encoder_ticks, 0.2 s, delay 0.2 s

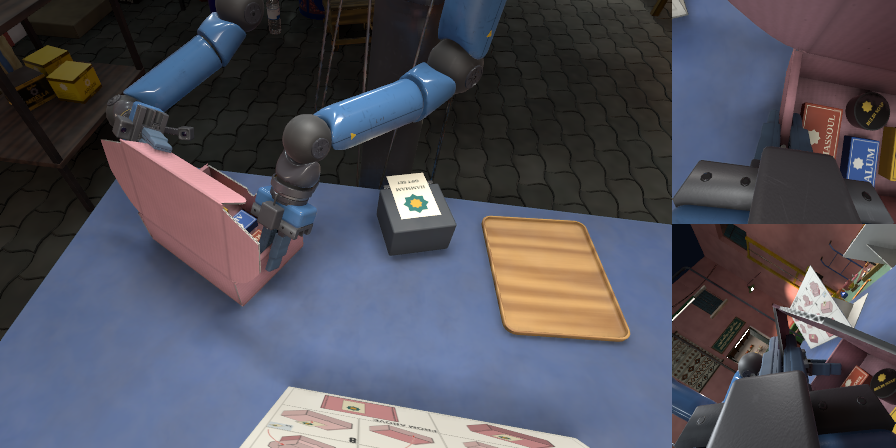R joints 11 11 62 106 -89 -57, 533 -83 203, 27 93 25, 66 1 -75, 7. L joints -17 -4 97 -10 -63 20, 516 118 52, 53 0 -85, 0 -100 0, 13. Torso joints 741. Base. Camera 770 443 638, -52 -37 -77, -60 80 2
2171,2175,2749,3249,1036,1398,7,1854,2008,3148,1934,1334,2270,13,741,0,0,2048

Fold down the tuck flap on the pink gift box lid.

2169,2213,2670,3260,1000,1279,0,1855,2009,3136,1933,1341,2272,0,741,0,0,2048
